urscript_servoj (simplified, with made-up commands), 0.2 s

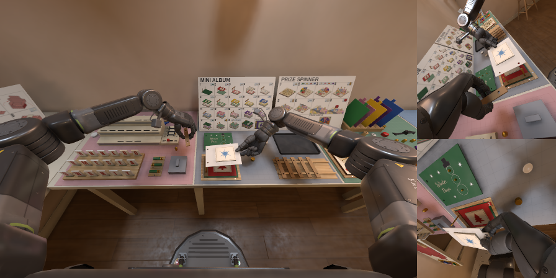R joints 74 39 -90 67 130 -83 80, 454 -130 108, -50 86 -9, 0 -10 -99, 0, tips 16 40 124, 24 53 125, 7 53 125, -10 43 56, -22 42 51. L joints 84 39 -89 86 106 -55 -38, 513 101 139, -1 0 -100, -22 97 0, 13, tips 15 -33 124, 23 -61 125, 6 -62 125, -10 -43 56, -22 -42 51. Torso joints 316. Base. Head 0 47. Camera 86 0 605, 66 0 -75, 0 -100 0
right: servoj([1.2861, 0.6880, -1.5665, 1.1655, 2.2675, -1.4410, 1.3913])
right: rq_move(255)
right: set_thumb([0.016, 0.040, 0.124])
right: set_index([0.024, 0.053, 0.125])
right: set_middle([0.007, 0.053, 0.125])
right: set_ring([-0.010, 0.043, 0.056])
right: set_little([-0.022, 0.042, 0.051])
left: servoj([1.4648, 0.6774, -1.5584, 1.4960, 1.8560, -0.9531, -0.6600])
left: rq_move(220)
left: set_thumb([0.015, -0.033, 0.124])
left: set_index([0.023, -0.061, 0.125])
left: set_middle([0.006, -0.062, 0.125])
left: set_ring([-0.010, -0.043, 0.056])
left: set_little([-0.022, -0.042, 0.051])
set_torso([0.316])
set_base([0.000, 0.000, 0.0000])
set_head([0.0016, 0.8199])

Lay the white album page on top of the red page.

right: servoj([1.2608, 0.6652, -1.5665, 1.1494, 2.2559, -1.4160, 1.3834])
right: set_thumb([0.018, 0.055, 0.119])
right: set_index([0.022, 0.046, 0.122])
right: set_middle([0.006, 0.047, 0.121])
right: set_little([-0.021, 0.041, 0.051])
left: servoj([1.4164, 0.5711, -1.5116, 1.2847, 1.9388, -1.0527, -0.9272])
left: rq_move(255)
left: set_thumb([0.015, -0.045, 0.120])
left: set_index([0.023, -0.055, 0.123])
left: set_middle([0.006, -0.057, 0.123])
left: set_ring([-0.010, -0.042, 0.056])
set_base([0.000, 0.000, -0.0001])
